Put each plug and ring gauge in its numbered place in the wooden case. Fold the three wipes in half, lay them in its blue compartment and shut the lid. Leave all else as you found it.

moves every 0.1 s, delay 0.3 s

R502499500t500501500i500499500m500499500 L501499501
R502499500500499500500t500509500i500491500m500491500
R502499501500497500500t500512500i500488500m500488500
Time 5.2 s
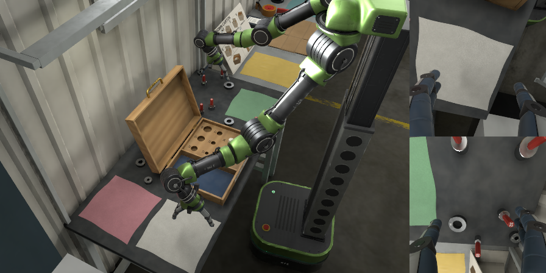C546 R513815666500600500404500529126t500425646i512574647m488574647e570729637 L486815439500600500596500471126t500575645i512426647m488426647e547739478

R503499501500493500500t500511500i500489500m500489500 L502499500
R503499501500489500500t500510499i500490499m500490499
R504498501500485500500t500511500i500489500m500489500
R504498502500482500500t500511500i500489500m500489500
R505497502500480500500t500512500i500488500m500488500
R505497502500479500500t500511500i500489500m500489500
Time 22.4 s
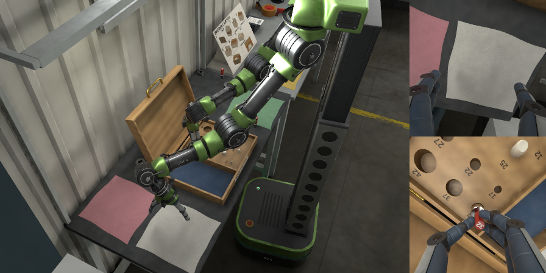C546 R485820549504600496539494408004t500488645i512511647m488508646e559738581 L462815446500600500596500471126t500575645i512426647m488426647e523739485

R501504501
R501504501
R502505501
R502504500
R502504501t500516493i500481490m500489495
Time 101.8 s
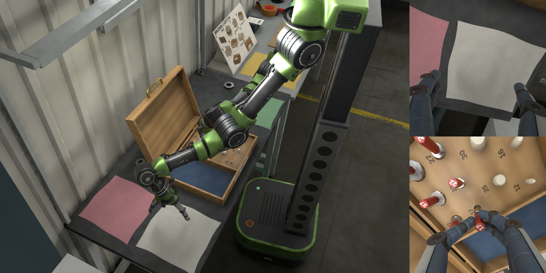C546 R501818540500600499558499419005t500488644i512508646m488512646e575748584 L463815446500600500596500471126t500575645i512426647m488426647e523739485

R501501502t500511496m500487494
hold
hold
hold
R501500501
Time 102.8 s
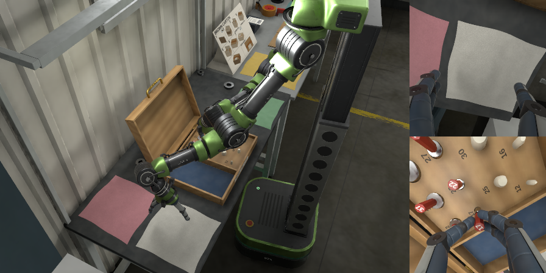C546 R501820542502600495558494419005t500488645i512508646m488512646e575749586 L462815446500600500596500471126t500575645i512426647m488426647e523739485

R501504500
R501504500
R501504501
R501505501
R501505501
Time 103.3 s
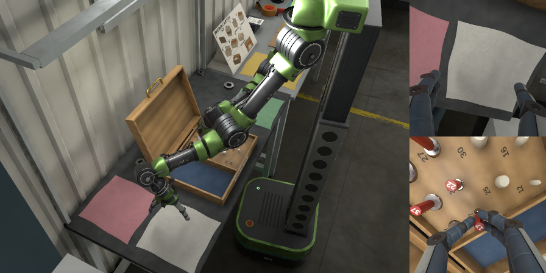C546 R501823541502600495558494419005t500488645i512508646m488512646e575748585 L462815446500600500596500471126t500575645i512426647m488426647e523739485

R501505501
R502505501
R502504501
R502503501
hold
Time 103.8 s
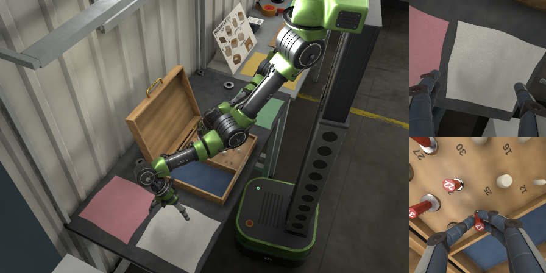C546 R501825542502600495558494419005t500488645i512508646m488512646e574748585 L462815446500600500596500471126t500575645i512426647m488426647e523739485

R501499501
hold
hold
hold
hold
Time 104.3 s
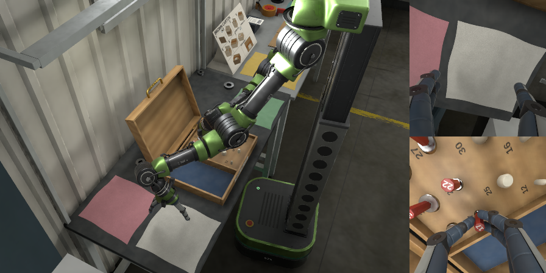C546 R501825541502600495558494419005t500488645i512508646m488512646e574748585 L463815446500600500596500471126t500575645i512426647m488426647e523739485

hold
Rt500508497i500494498m500492497
Rt500502499i500499499m500498499
Rt500499500i500501500m500501500
Rt500497500i500502500m500502500
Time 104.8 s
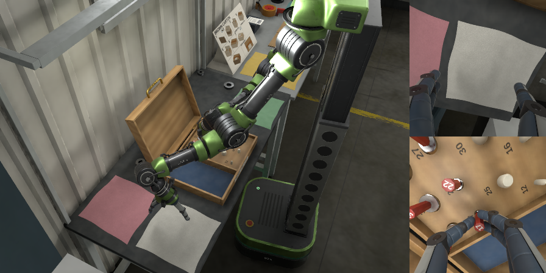C546 R501825542502600495558494419005t500488645i512508646m488512646e574748585 L463815446500600500596500471126t500575645i512426647m488426647e523739485

R502500501t500496500i500503500m500503500
Rt500495500i500507500m500505500
Rt500486500i500519500m500516500
Ri500517500m500514500
Ri500512500m500509500
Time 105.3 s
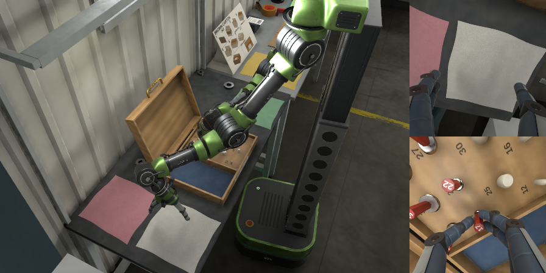C546 R501825542502600495558494419012t500484645i512511646m488515646e574748585 L462815446500600500596500471126t500575645i512426647m488426647e523739485

hold
R501498500
R501495501
R501491501
R501485501
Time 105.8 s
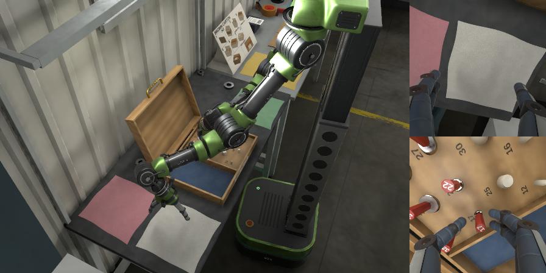C546 R501825542502600495558494419040t500471645i512528646m488528646e574748585 L463815446500600500596500471126t500575645i512426647m488426647e523739485

R501480501
R501476500
R502477501
R502482501
R502487501
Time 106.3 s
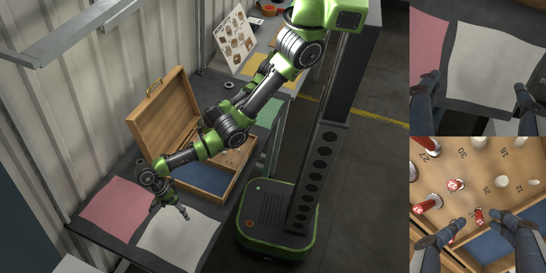C546 R501819542502600495558494419040t500471645i512528646m488528646e575749586 L463815446500600500596500471126t500575645i512426647m488426647e523739485

hold
hold
hold
R505498504501501501500t500498500i500503500m500503500
R509497509501502501500t500490500i500510500m500510500
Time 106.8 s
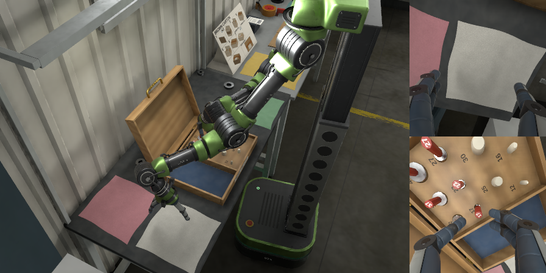C546 R501814542502600495558494419040t500471645i512528646m488528646e576749586 L463815446500600500596500471126t500575645i512426647m488426647e523739485

R517496518502503501500
R523494525502504501500
R529494535503506501500
R531494542503507501500
R529495548503508502500
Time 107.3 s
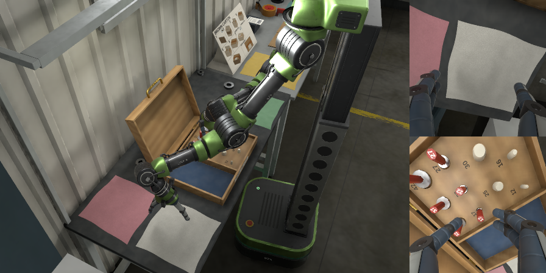C546 R504813545501600496556496417056t500463645i512536646m488536646e578751588 L462815446500600500596500471126t500575645i512426647m488426647e523739485

R526497551502509502500
R522499554501510502500
R519500555500510502500
R518500556499510502500
R518500557499510502500
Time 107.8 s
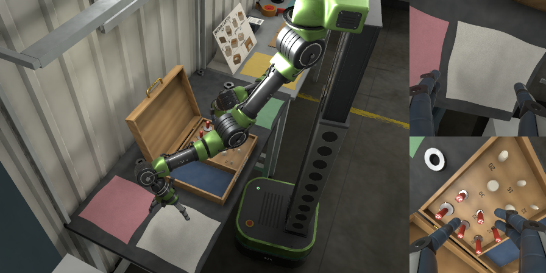C546 R516811566498600499545500411059t500461645i512537646m488537646e594758603 L463815446500600500596500471126t500575645i512426647m488426647e523739485

R518500557500510502500
R517500557500510502500
R515501556500510502500
R513501556500511502500
R507502556500510502500
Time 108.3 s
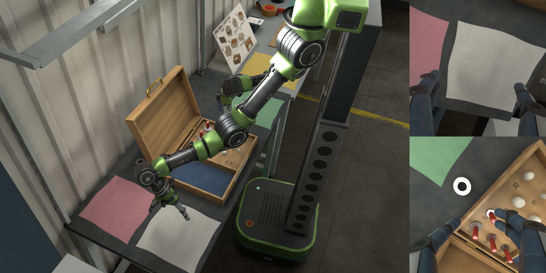C546 R522812587495600498533500406059t500461645i512537646m488537646e606759612 L463815446500600500596500471126t500575645i512426647m488426647e523739485

R502502557500510503500
R496502557500509503500
R492503557501509503500
R489503557501509502500
R488504557501509502500
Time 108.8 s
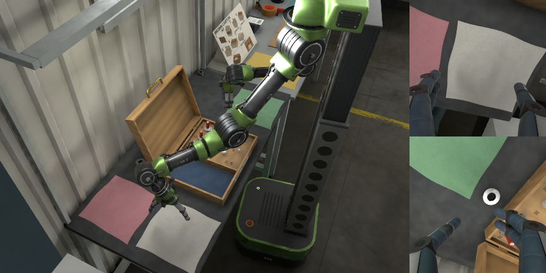C546 R525812611492600498519500402059t500461645i512537646m488537646e617759616 L463815446500600500596500471126t500575645i512426647m488426647e523739485

R488503557501509503500
R488503557501509503500
R488503557501509503500
R488503558501508503500
R487503558501508503500
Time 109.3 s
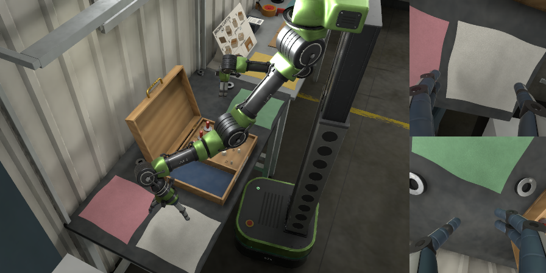C546 R520814637488599499504500400059t500461645i512537646m488538646e614759614 L462815446500600500596500471126t500575645i512426647m488426647e523739485

R487503558501509502500
R487503557501509503500
R487503557501509503500
R488503557501509503500
R488503557501509502500
